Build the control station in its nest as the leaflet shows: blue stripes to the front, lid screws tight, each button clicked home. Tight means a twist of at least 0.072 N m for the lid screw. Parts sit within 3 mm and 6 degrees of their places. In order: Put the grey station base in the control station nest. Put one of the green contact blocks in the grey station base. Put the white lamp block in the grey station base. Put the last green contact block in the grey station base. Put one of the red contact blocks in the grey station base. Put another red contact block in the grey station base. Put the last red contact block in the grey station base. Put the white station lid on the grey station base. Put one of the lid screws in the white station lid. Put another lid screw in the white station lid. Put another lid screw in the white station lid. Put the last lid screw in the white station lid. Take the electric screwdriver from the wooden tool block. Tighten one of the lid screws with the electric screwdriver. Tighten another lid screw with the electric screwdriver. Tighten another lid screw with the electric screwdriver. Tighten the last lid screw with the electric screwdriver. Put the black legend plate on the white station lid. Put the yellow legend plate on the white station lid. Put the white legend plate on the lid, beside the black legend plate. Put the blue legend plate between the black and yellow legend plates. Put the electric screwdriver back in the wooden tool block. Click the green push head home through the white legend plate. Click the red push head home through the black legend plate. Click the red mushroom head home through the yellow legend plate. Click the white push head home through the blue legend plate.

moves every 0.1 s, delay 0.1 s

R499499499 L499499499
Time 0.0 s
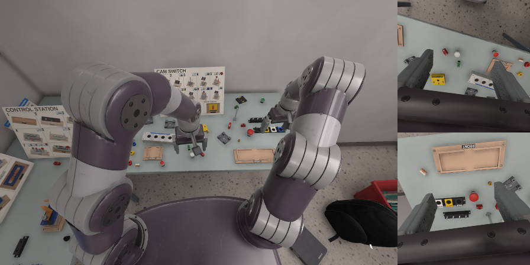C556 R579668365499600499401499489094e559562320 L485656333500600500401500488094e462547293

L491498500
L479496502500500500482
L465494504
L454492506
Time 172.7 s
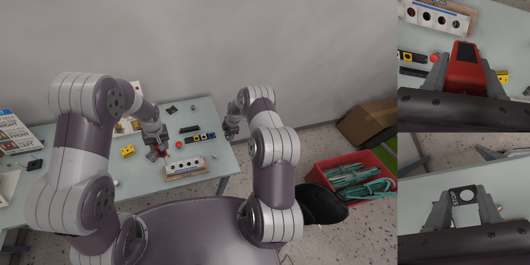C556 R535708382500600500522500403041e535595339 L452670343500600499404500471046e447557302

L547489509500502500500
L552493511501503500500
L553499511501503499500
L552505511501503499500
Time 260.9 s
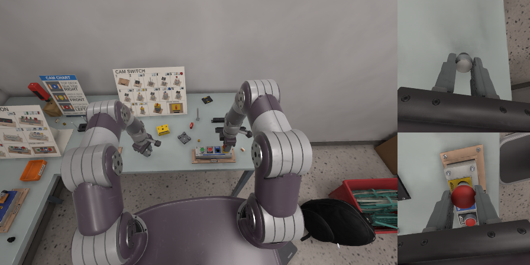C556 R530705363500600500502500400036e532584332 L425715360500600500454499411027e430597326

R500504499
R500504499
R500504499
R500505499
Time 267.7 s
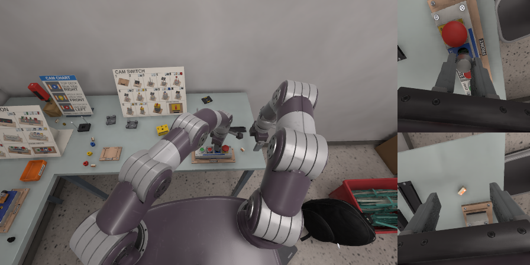C556 R566701367500600500502500400080e555585331 L519703363500600499455499411027e486603318

L499504499
L499505499
L499505499
L499504499
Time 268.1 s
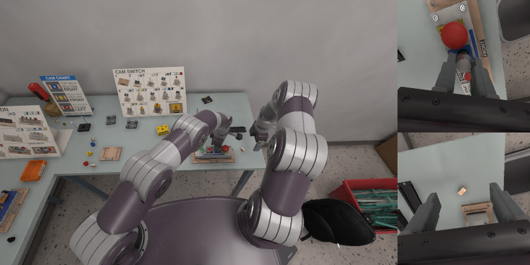C556 R566701368500600500502500400080e555585331 L519706363500600499455499411027e487605318

L499504499
L499504499
L500504499
L500504499
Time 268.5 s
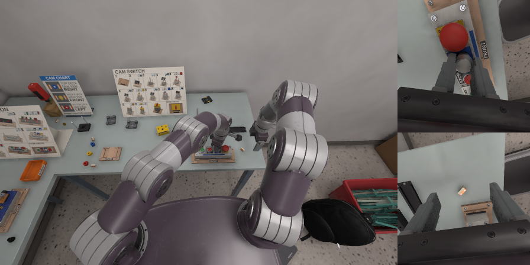C556 R566701367500600500502500400080e555585331 L518708363500600499455499411027e487607319

L499504498
L499505498
L499507498
L499507498
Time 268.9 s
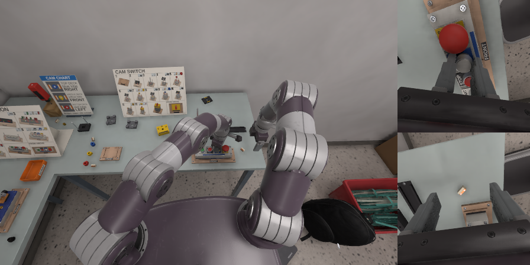C556 R566701368500600500502500400080e555585331 L519710363500600500455500411027e487609319

L499506498
L499508498
L499509498
L499510498
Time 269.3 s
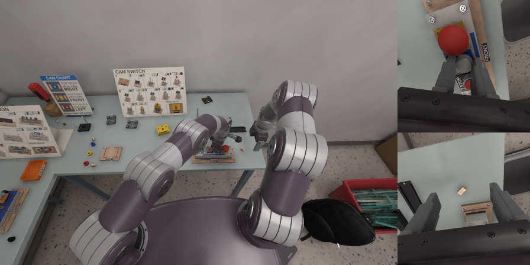C556 R566701368500600500502500400080e555585332 L519711363500600500455500411027e487611320

hold
hold
L499502498
L499499498
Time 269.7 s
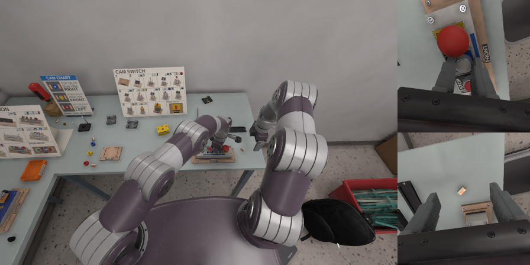C556 R567701368500600500502500400080e555585332 L519712364500600500455500411027e487612320

L499498498
L499498498500500500514
hold
hold
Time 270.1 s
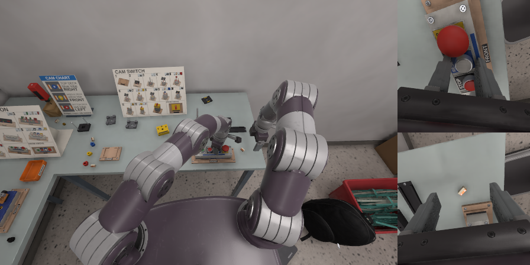C556 R566701367500600500502500400080e555585331 L519712363500600500455500411041e487610319

L499499499
L499499499
L499494499
L499489499
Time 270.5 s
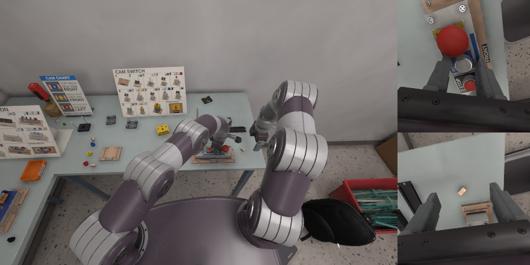C556 R566701368500600500502500400080e555585331 L519712363500600500455499411041e487611319

L499482499
L497478497499500500539
L489473490
L478471482500500500500
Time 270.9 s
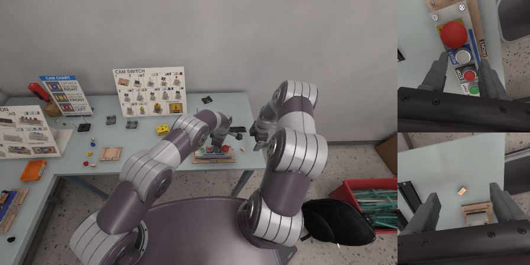C556 R566701367500600500502500400080e555585331 L518704362500600499455499411064e486604318

L470469477
L466470473
L465475472
L466481473
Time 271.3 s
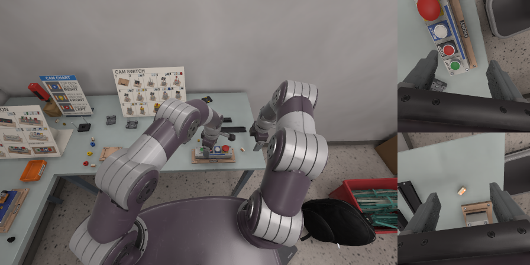C556 R566701368500600500502500400080e555585331 L506692353501600500455501411080e480585314

L473488478
L482493485
L491497492
hold
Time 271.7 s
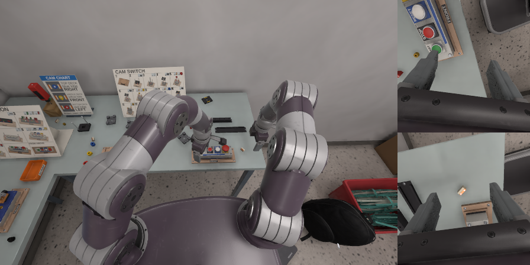C556 R566701368500600500502500400080e555585331 L496687345500600500455500411080e474574309

hold
L499499499
hold
hold
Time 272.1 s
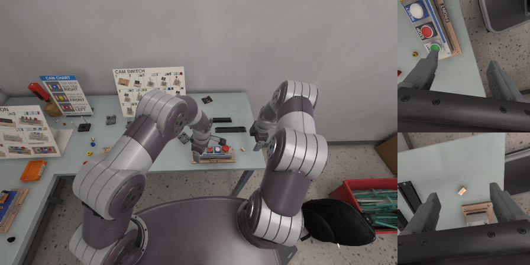C556 R566701368500600500502500400080e555585331 L496687345500600499455499411080e474574309

hold
hold
hold
hold
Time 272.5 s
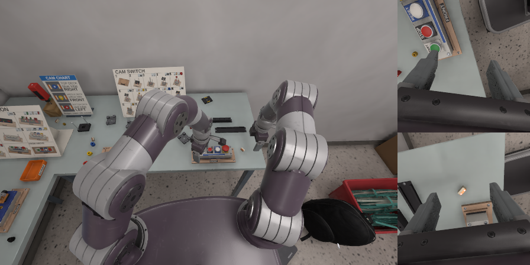C556 R566701368500600500502500400080e555585331 L496687345500600499455499411080e474574309

hold
hold
hold
hold
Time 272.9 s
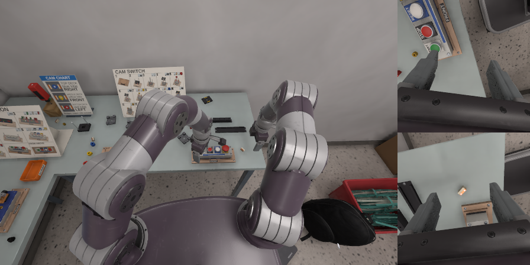C556 R566701368500600500502500400080e555585331 L496687345500600499455499411080e474574309

done
